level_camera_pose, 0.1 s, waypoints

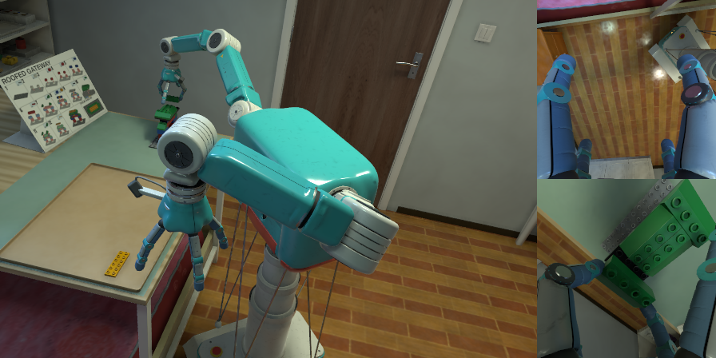R -307 763 1688, 1 100 1, -99 0 15, 57, tips 0 -39 123, 98 0 107, 0 31 122, -96 0 109. L -72 522 530, 0 100 -1, -47 0 88, 126, tips 0 73 123, 73 0 123, 0 -73 123, -73 0 123. Base. Camera 1702, 8 55 83, 99 -14 0
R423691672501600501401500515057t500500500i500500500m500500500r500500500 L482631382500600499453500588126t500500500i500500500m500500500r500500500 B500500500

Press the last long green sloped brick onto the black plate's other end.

R423691672501600501401500515042t500532487m500459475r495500495 L482631383500600500454500589126 B499500501
